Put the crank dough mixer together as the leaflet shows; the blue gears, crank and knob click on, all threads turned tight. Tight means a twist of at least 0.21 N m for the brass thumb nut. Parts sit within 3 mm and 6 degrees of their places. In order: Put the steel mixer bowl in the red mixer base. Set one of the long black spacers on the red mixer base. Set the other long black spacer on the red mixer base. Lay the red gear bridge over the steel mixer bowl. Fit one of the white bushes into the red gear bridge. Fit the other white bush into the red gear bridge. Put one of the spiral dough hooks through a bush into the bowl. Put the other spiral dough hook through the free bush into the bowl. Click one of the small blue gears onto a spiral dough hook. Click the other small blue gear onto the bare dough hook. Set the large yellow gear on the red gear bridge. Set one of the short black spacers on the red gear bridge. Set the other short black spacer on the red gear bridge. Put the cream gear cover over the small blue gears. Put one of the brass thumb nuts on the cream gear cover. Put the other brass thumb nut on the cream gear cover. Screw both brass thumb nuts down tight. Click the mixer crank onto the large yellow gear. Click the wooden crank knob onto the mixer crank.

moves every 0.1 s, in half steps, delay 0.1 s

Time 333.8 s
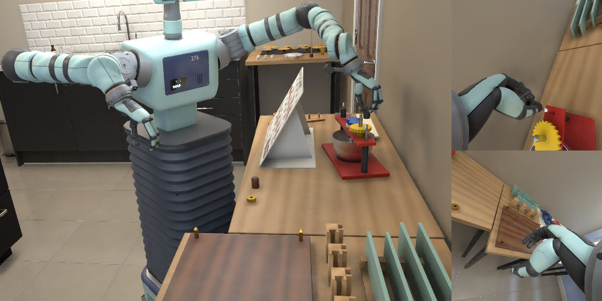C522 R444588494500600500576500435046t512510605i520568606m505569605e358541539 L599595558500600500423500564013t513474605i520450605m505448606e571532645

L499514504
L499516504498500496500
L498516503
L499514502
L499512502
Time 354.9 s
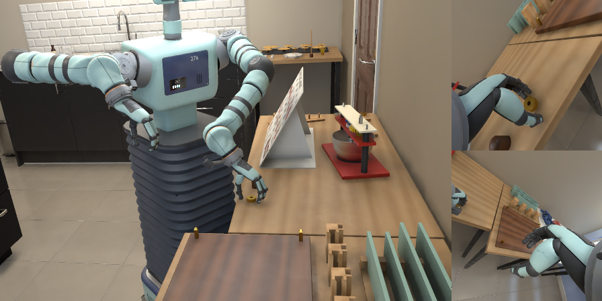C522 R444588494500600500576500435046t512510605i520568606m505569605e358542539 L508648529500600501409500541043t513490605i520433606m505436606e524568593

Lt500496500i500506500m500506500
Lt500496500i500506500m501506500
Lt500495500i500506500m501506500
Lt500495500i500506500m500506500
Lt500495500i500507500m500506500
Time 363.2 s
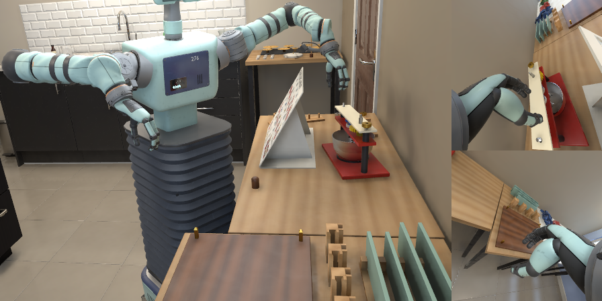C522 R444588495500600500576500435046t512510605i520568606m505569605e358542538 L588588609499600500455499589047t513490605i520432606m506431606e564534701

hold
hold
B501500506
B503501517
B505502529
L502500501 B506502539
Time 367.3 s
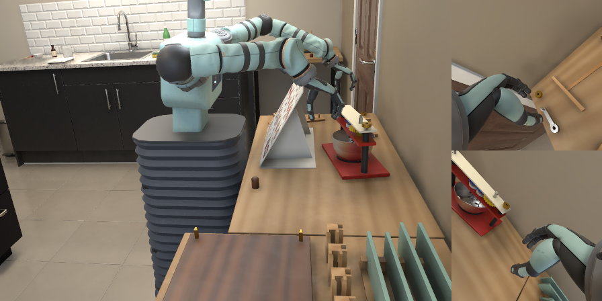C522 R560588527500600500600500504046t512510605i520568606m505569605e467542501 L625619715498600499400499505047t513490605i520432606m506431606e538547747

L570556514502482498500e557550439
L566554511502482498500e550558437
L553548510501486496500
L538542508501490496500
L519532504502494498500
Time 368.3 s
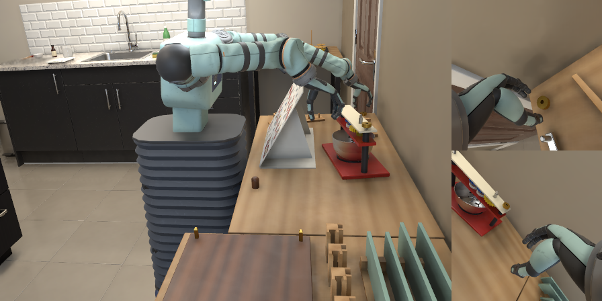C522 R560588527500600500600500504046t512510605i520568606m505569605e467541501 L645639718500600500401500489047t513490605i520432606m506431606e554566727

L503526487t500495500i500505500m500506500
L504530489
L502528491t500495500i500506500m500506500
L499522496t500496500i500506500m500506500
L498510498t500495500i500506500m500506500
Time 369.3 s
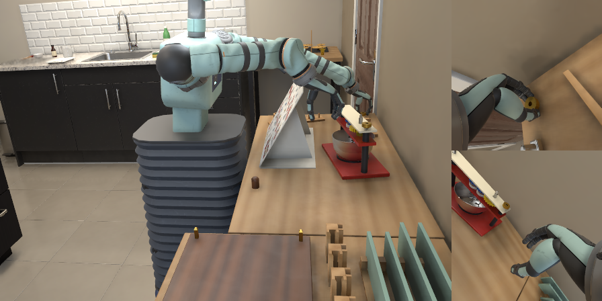C522 R560588527500600500600500504046t512510605i520568606m505569605e467542501 L646648716500600500401500489023t513481605i520446606m506445606e556573721

L493462493t501490497i499504498m500503498
L482444471500502500500t501485497i499506499m500504498
L469438447500504500500i499506498e493432526
L459442429500506500500t501488497e495436517
L452448416500508500500i499507498m499505498e498446509
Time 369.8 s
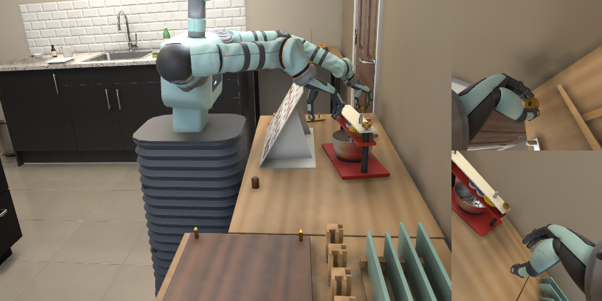C522 R560588527500600500600500504046t512510605i520568606m505569605e467541501 L642636708500600500400500491021t513479605i520446606m506446606e555562727

L451450412500508500500
L451452412498508502500
L453452412498508502500
L454452413500508502500
L451454412500508500500
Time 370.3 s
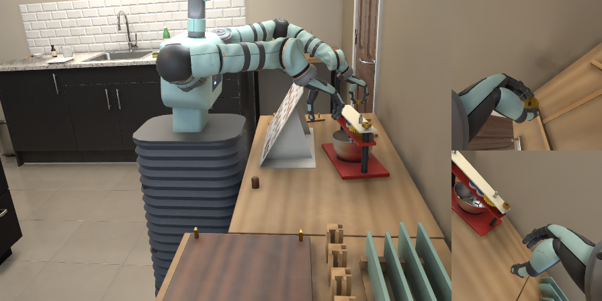C522 R560588527500600500600500504046t512510605i520568606m505569605e467542501 L629624683500600500400500498021t513479604i520446606m505446606e554550728

L451454412498506500500
L454452413498506502500e512470467
L454452413500508502500e511466463
L454454413500508500500e512470459
L454454413500508500500
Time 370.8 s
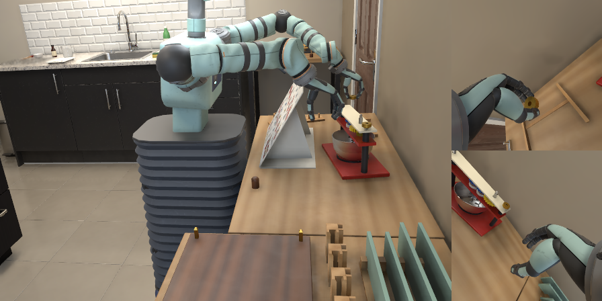C522 R560588527500600500600500504046t512510605i520568606m505569605e467542501 L617611659500600500400500505021t513479604i520446606m505446606e556542721

L452454414500508502500
L454452415500508500500
L455454417498508500500
L455458421498506500500
L462466432500506500500
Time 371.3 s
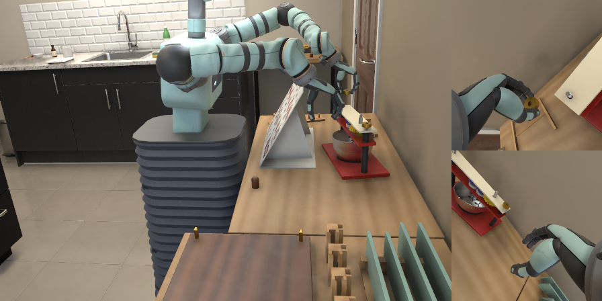C522 R560588527500600500600500504046t512510605i520568606m505569605e467542501 L605600635500600500401500512021t513479604i520446606m505446606e559534708

L471476447
L481494469
L489510488498502500500
L496510499
hold
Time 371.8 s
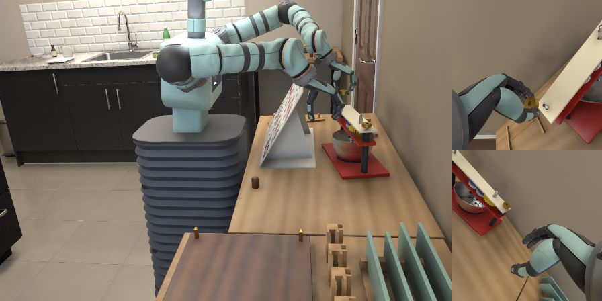C522 R560588527500600500600500504046t512510605i520568606m505569605e467542501 L599598624500600500401500515021t513479604i520446606m505446606e560532698

hold
hold
hold
hold
Lt500489497
hold
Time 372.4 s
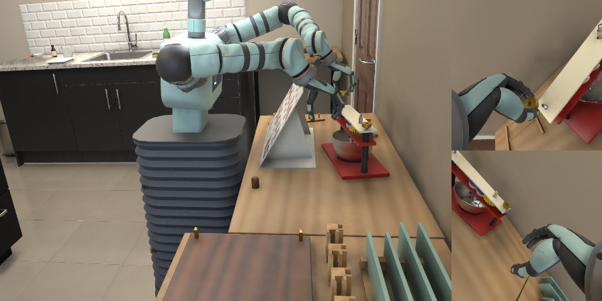C522 R560588527500600500600500504046t512510605i520568606m505569605e467542501 L599598624500600500401500515021t513479604i520446606m505446606e560532698

hold
L499506496502500502500
L498516492
L499520494500500502500
L499520496
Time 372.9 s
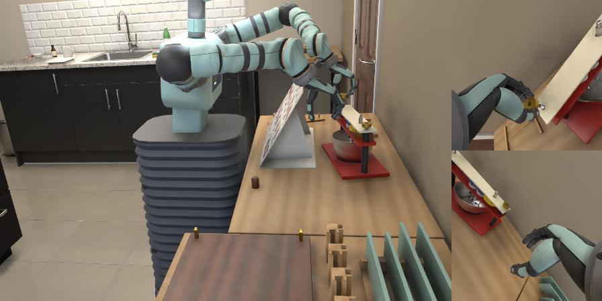C522 R560588527500600500600500504046t512510605i520568606m505569605e467542501 L599601623499600501401499515021t513479604i520447606m505446606e560533696

L498516500
L496510503
L498506502
L498506502
L498506502e501502494
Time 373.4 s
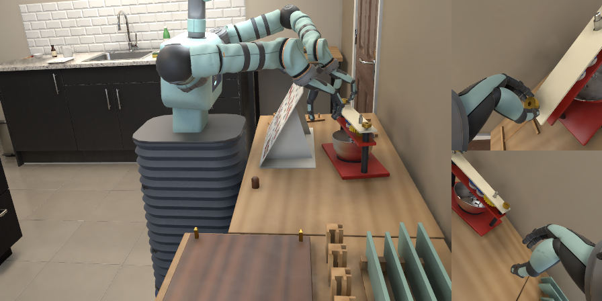C522 R560588527500600500600500504046t512510605i520568606m505569605e467542501 L599605623499600501401498515021t513479604i520447606m505446606e561536695

L498506502
L496502503500500500500
hold
Lt500489498m501506497
hold
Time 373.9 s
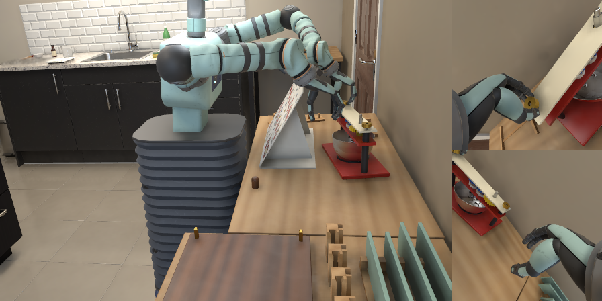C522 R560588527500600500600500504046t512510605i520568606m505569605e467542501 L599607622499600501401498515021t513479604i520446606m505445605e561536695

hold
hold
R504498507500494500500t500504500i500499500m500499500
R511500514500488500500t501508500i500497500m500497500
R521502522500480500500t500503500i500499500m500499500
R530502529500474500500t500499500i500499500m500499500
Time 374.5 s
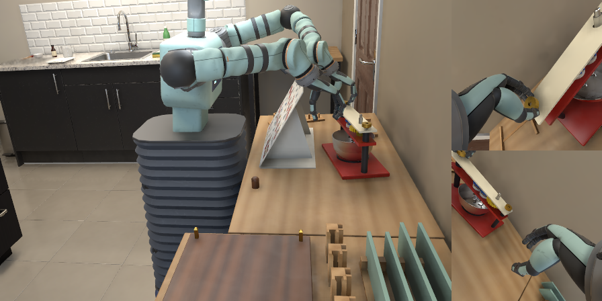C522 R562589528500600500599500511040t513514605i520567606m505567605e469544500 L599607623499600501401498515021t513479605i520446606m506445605e561536695

R535504534500470498500t500497500
R538504535500468498500
R538504537500466500500 Lt501493498i498506498m499504498
R538504537500466500500 Lt501492498
R538504535500468498500 Lt501491498m500505498
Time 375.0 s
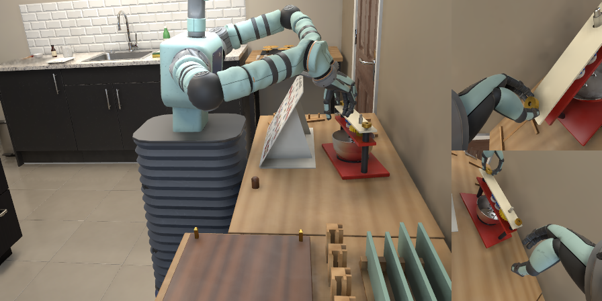C522 R573591537500600501592500540042t513512605i520567606m505567605e483559500 L599607622499600501401498515021t513479605i520446606m506445605e561536695

R538504535500468498500 Lt501489497i499507498m500506498
R536504538500466498500
R536504538500466498500
R538504535500468500500
R538504535500468500500
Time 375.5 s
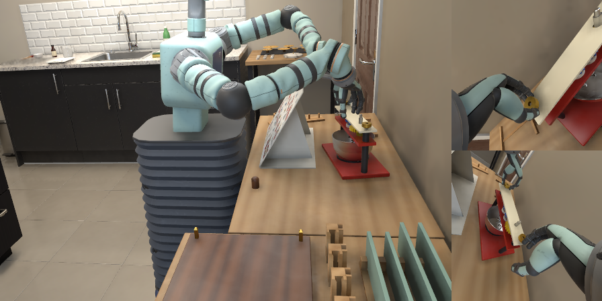C522 R584593546500600501574500567042t513512605i520567606m505567605e500567506 L599607622499600501401498515021t513479604i520446605m506445605e561536695

R538504537500466498500
R538504535498466498500
R535504534498468498500
R533504532500472498500
R526508529500476500500
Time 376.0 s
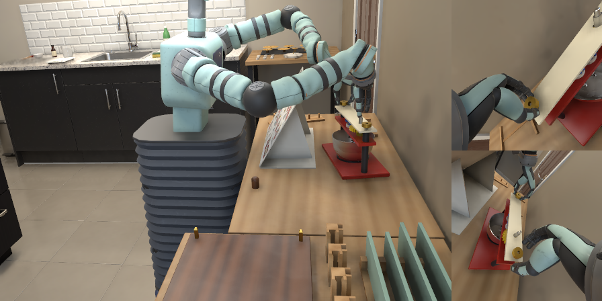C522 R596596555500600500549500587042t513512605i520567606m505567605e516571517 L599607622499600501401498515021t513479604i520446605m506445605e561536695

R519512523500482500500
R511514514
R504514507500498498500
R498508502
hold
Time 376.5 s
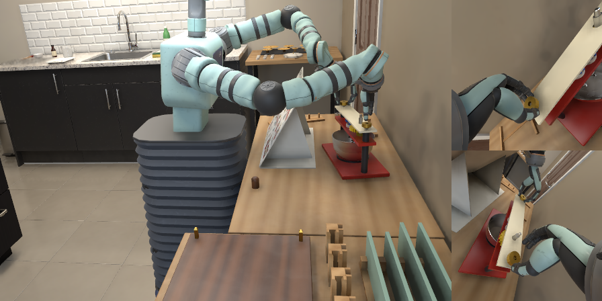C522 R600600559500600501539499592042t513512605i520567606m505567605e523572524 L599607622499600501401498515021t513479604i520446605m506445605e561536695

R496496503
hold
hold
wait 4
R496508501t500502500i500497500m500498500 L497496505
R494520499t500505500i500495500m500495500 L495496505500500498500
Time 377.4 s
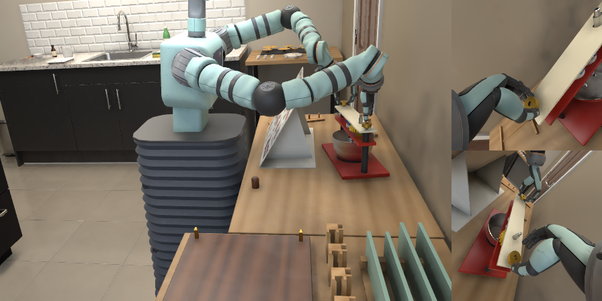C522 R600600559500600500540500592042t513512605i520567606m505567605e523573524 L599607622499600501401498515021t513479604i520446605m506445605e561536695

R494522499i500495500 L495496505
R496518503t500505500i500494500m500495500
R496512503t500504500i500494500m500495500 L495494505498500498500
R496506503t500504500i500494500m500495500
R497500505500502500500t500504500i500494500m500495500
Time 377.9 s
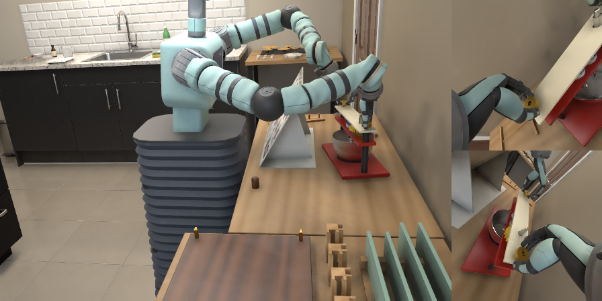C522 R599606558500600500540500592030t513518605i520560606m505561605e522576524 L599607623500600500401500515021t513479604i520446606m506445605e561536695

R497496505500504500500t500505500i500494500m500495500 L495496505500502500500
R496494503500506500500t500505500i500498500m500495500 L495496505500504500500
R496496501498510498500t500501500i500497500m500499500 L497496505500508500500
R496496501498524498500t500504499i499496499m500498499 L497496505500518500500
R496496503500542500500t500508498i499493498m500496498 L495494505500532500500
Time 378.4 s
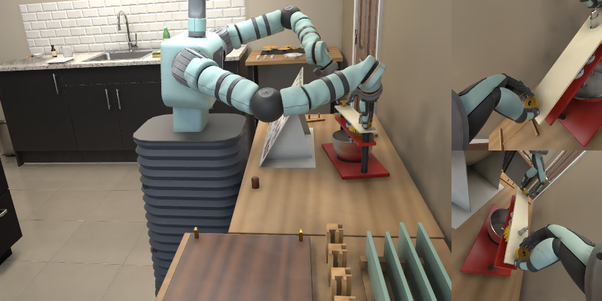C522 R600607559500600500544500590022t513521605i521555606m505557606e521576523 L599607623500600500402500518021t514478604i520446606m506445605e561536696

R498496502500562500500t501511497i498492497m500493497 L495496505500550500500
R498496500500580500500t501510497 L496496503500562500500t498491498i498509497
R496496501500590500500e480492480 L496496503500570500500
R496496501500594500500i499493498m499494498 L495496505500574502500
R496496501500596498500 L495496505500576500500
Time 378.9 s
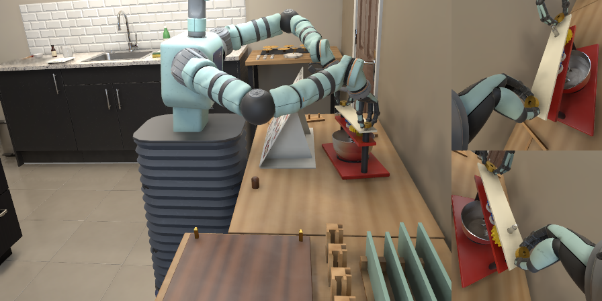C522 R600607559499600500588501547020t513523604i520554605m506556605e514575517 L599607623500600501421500562021t515478604i520445606m506445605e561541706

R496496501500596498500 L497496505498574500500
R496496501500596498500 L497496505498574500500
R496496501500596500500 L497496505498574500500
R496496499498596500500 L497496505500574500500
R496496499498594500500 L497496505500574500500
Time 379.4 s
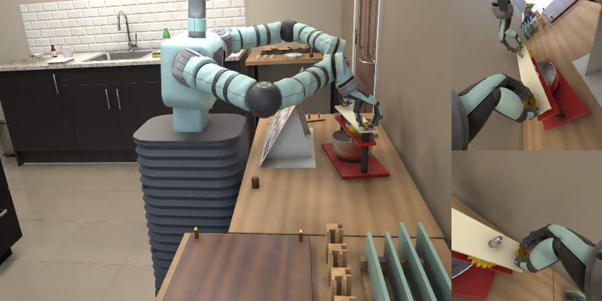C522 R600607559500600501592501460019t514523604i521555606m505557605e520571520 L599607623500600500480500598021t514478604i520445606m506444605e561552709

R496494501498584500500 L497496505498568500500
R496494501498572500500 L497496505498558500500
R494494501498552500500 L497496505500540500500
R494494501498532500500 L496494503500524498500t498492498
R494494501498516500500 L496494503500512498500
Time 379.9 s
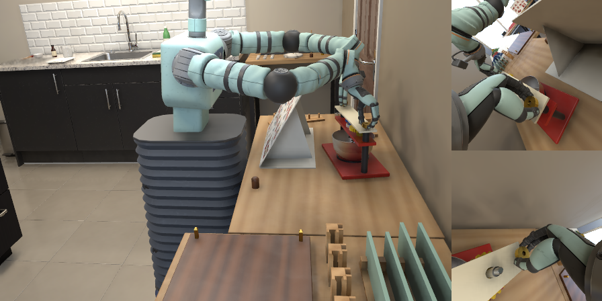C522 R600607559500600500543500410020t514523604i521554606m505556605e531566532 L599607623500600500535500594021t514477604i520445605m506444605e563561700

hold
hold
R496496501 L496496501
Rt498509498m500495498
L496496503
